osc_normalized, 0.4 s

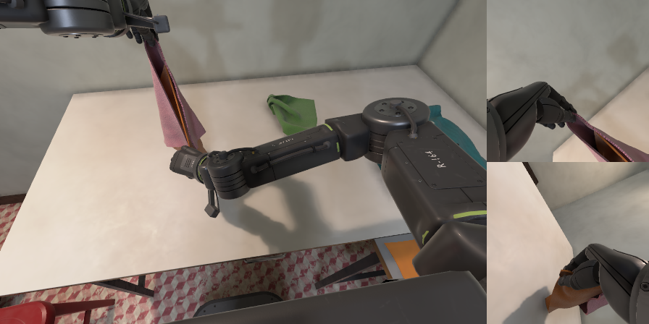R 459 81 930, 51 4 -86, 36 90 26, 0, tips 14 33 106, 18 44 106, 2 40 105, -11 38 102, -23 40 92. L 577 95 1197, 42 -4 -91, -90 9 -42, 0, tips 12 -36 105, 19 -43 106, 2 -41 105, -10 -38 102, -23 -40 92. Base. Head -9 54. Camera 126 -10 1402, 57 -9 -81, -15 -99 0

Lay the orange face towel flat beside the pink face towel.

[-0.058, -0.026, 0.007, 0.010, 0.033, -0.006, 1.00, 0.000, 0.000, 0.000, 0.000, 0.000, 0.000, 0.000, 0.000, 0.000, 0.000, 0.000, 0.000, 0.000, 0.000, 0.000, 0.000, -0.002, 0.000, 0.000, 0.000, 0.000, 1.00, 0.000, 0.000, 0.000, 0.000, 0.000, 0.000, 0.000, 0.000, 0.000, 0.000, 0.000, 0.000, 0.000, 0.000, 0.000, 0.000, 0.000, 0.000, 0.000, 0.000]
